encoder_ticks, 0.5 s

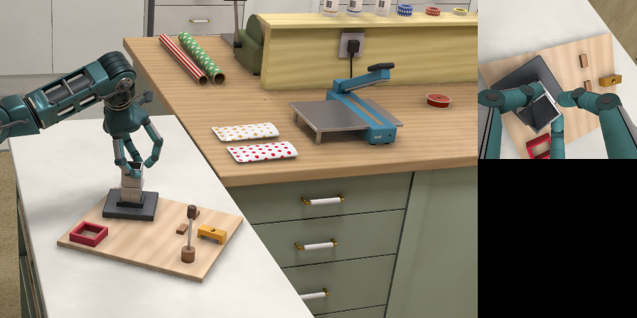R joints -24 21 91 29 -93 89, 521 222 122, 39 -3 -92, 38 -91 19, 29, tips 0 -30 152, 8 5 145, -26 15 152. Torso joints 812. Base. Camera 524 -1317 877, 12 90 -43, 99 -9 9
1779,2292,3081,2382,985,3059,29,0,-30,152,8,5,145,-26,15,152,812,0,0,2048

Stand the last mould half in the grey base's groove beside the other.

1779,2293,3074,2383,990,3056,33,0,-31,152,10,6,145,-28,16,152,812,0,0,2048
